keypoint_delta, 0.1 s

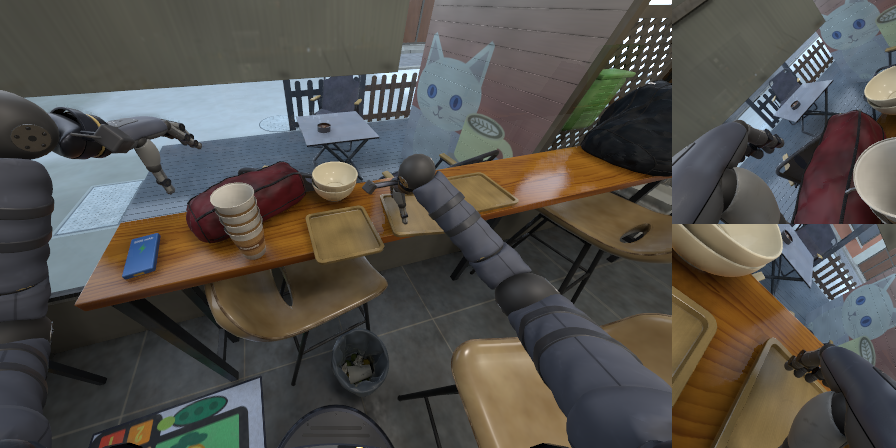R 195 446 521, 24 97 4, -6 -2 100, 96, tips 16 -11 123, 21 106 124, 4 106 125, -13 107 121, -28 103 103. L -320 242 418, 7 93 36, -19 37 -91, 96, tips 15 12 123, 21 -104 125, 4 -107 126, -13 -106 122, -28 -104 102. Base. Head 0 45. Camera 1495, 0 71 71, 100 0 0

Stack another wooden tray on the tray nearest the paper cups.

R534480505488502498488503498t500499500i500499500m500500500r500500500l500501500 L500500500501500500501500499t500500500i500498500m500500499r500500500l501501500 B500500500
